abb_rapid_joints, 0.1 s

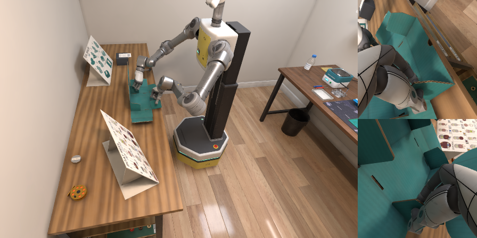R joints 29 40 -48 110 47 -50 -39, 608 -104 44, 46 1 -89, 2 100 2, 0, tips 18 41 121, 20 55 122, 7 49 68, -11 46 60. L joints 49 54 -85 130 27 -54 8, 484 110 60, 34 21 -92, -11 98 18, 0, tips 18 -42 122, 20 -56 123, 7 -47 74, -11 -44 65. Torso joints 743. Base. Camera 661 1278 1022, -22 -69 -69, -97 25 6
T_ROB_R: MoveAbsJ [29.1,39.9,-48.4,110.2,47.5,-49.8,-39.3], vmax, fine, tool0;
T_ROB_R: g_MoveTo 0.0;
T_ROB_R: Set_thumb [18.1,40.6,121.3];
T_ROB_R: Set_index [20.2,54.5,121.5];
T_ROB_R: Set_middle [7.0,49.3,68.0];
T_ROB_R: Set_ring [-10.9,46.4,60.0];
T_ROB_L: MoveAbsJ [48.7,54.5,-85.4,130.2,26.6,-53.7,8.0], vmax, fine, tool0;
T_ROB_L: g_MoveTo 0.0;
T_ROB_L: Set_thumb [18.4,-42.3,121.6];
T_ROB_L: Set_index [20.0,-55.8,123.3];
T_ROB_L: Set_middle [6.9,-47.3,74.0];
T_ROB_L: Set_ring [-10.7,-43.6,65.2];
Set_torso [743.4];
Set_base [0.0,0.0,0.0];

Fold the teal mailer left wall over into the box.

T_ROB_R: MoveAbsJ [29.1,39.8,-48.8,109.4,48.1,-49.4,-39.9], vmax, fine, tool0;
T_ROB_R: Set_thumb [20.1,66.6,108.3];
T_ROB_R: Set_index [25.2,32.2,103.7];
T_ROB_R: Set_middle [6.9,49.3,67.9];
T_ROB_R: Set_ring [-10.9,46.1,59.8];
T_ROB_L: MoveAbsJ [56.4,54.5,-86.1,126.0,46.5,-49.9,3.4], vmax, fine, tool0;
T_ROB_L: Set_thumb [21.2,-69.5,106.8];
T_ROB_L: Set_index [25.6,-30.0,103.4];
T_ROB_L: Set_middle [6.9,-47.3,71.0];
T_ROB_L: Set_ring [-10.7,-44.6,63.1];
